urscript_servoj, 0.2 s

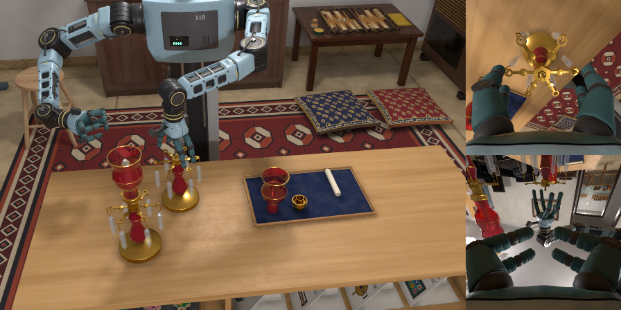R joints -32 69 7 98 -11 63 -26, 409 -290 257, 40 92 -1, -92 40 0, 24, tips 19 -20 109, 19 20 109, -19 20 109, -19 -20 109. L joints 86 -3 -95 61 -89 84 -81, 495 -71 213, -4 -2 -100, -81 -58 5, 112, tips 19 66 131, 19 -66 131, -19 -66 131, -19 65 131. Torso joints 732. Base. Camera 1660 -7 1118, -78 8 -62, 10 100 1
servoj([-0.5657, 1.2015, 0.1142, 1.7160, -0.1998, 1.0987, -0.4536]) # right
rq_move(201) # right
set_thumb([0.019, -0.020, 0.109]) # right
set_index([0.019, 0.020, 0.109]) # right
set_middle([-0.019, 0.020, 0.109]) # right
set_ring([-0.019, -0.020, 0.109]) # right
servoj([1.5022, -0.0469, -1.6526, 1.0586, -1.5448, 1.4623, -1.4125]) # left
rq_move(0) # left
set_thumb([0.019, 0.066, 0.131]) # left
set_index([0.019, -0.066, 0.131]) # left
set_middle([-0.019, -0.066, 0.131]) # left
set_ring([-0.019, 0.065, 0.131]) # left
set_torso([0.732])
set_base([0.000, 0.000, 0.0000])

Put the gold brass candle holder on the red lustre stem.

rq_move(202) # right
set_thumb([0.019, -0.019, 0.109]) # right
set_ring([-0.019, -0.019, 0.109]) # right
servoj([1.5219, -0.0143, -1.6436, 1.1126, -1.5466, 1.4604, -1.3483]) # left
rq_move(44) # left
set_thumb([0.019, 0.054, 0.131]) # left
set_index([0.019, -0.054, 0.131]) # left
set_middle([-0.019, -0.054, 0.131]) # left
set_ring([-0.019, 0.053, 0.131]) # left
set_base([0.000, 0.000, 0.0004])
